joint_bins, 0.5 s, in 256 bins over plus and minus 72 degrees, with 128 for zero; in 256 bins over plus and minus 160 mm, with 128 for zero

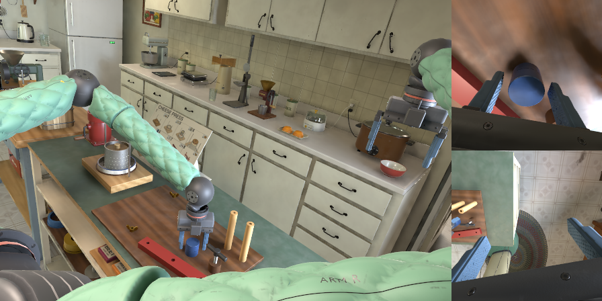R joints 140 63 -123 88 110 -103 21, 740 -573 515, 0 0 -100, 0 -100 0, 110. L joints 99 14 -116 105 92 -65 123, 656 -117 45, 0 0 -100, 56 -83 0, 64. Torso joints 705. Base. Camera -30 -499 749, 83 38 -41, 48 -87 15

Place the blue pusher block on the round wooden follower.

128 128 128 128 128 128 128 255 128 128 128 128 128 128 128 77 128 128 128 128
